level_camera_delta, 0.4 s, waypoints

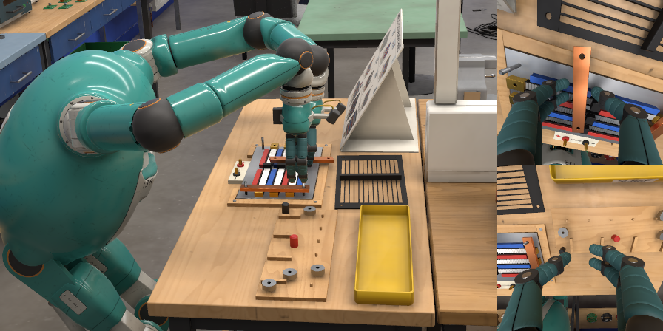R 62 652 1519, 0 100 0, -12 0 -99, 26, tips 0 -22 145, 12 21 147, -12 21 147. L 97 745 1822, -8 100 2, 8 3 -100, 33, tips 0 25 146, 12 -24 147, -12 -24 147. Base. Camera 779, -2 39 92, 100 6 0

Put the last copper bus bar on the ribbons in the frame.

R500500500500500500501t500500500i500500500m500500500 L500500500500500500485t500492500i500508500m500508500 B500500500
